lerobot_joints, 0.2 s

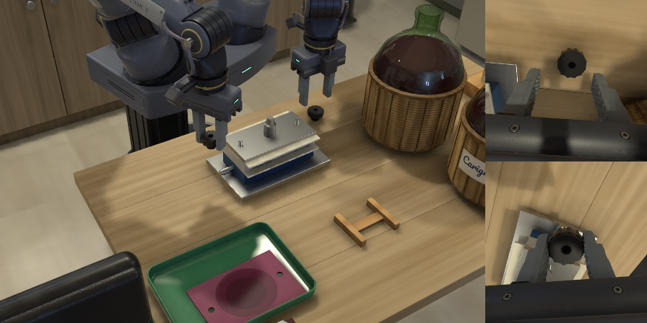R joints 36 26 38 88 -37 74 -94, 479 -333 125, 0 0 -100, -97 -24 0, 34. L joints -28 45 4 86 -23 61 32, 472 -17 69, 1 0 -100, 22 98 0, 54. Torso joints 347. Camera 1163 -922 835, -54 53 -65, 70 71 0
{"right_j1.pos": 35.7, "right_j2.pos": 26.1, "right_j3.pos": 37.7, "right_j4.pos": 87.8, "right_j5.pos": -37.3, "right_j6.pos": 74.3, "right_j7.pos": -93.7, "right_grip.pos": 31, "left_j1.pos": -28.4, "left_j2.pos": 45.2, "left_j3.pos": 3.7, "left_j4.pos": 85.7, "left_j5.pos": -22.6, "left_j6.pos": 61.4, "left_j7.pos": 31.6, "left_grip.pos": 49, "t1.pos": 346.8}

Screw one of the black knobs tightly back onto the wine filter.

{"right_j1.pos": 37.1, "right_j2.pos": 28.1, "right_j3.pos": 44.1, "right_j4.pos": 87.3, "right_j5.pos": -40.1, "right_j6.pos": 76.8, "right_j7.pos": -115.2, "right_grip.pos": 22, "left_j1.pos": -27.7, "left_j2.pos": 45.2, "left_j3.pos": 3.3, "left_j4.pos": 87.3, "left_j5.pos": -23.1, "left_j6.pos": 59.7, "left_j7.pos": 31.4, "left_grip.pos": 49, "t1.pos": 347.2}
